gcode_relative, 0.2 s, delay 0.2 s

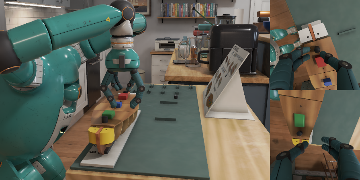R 438 -353 167, 1 1 -100, 99 17 1, 35, tips 0 -27 146, 12 25 146, -12 26 146. L 374 -39 138, 0 0 -100, 94 -34 0, 25, tips 0 22 145, 12 -21 146, -12 -21 146. Base. Camera 597 -1119 384, -16 96 -23, 99 16 0

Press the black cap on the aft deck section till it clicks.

T1 G91 G1 X0.0 Y0.0 Z0.0 A0.0 B0.0 C0.0 S35.1
T2 G91 G1 X-2.0 Y2.1 Z-6.7 A0.0 B0.0 C0.0 S25.6
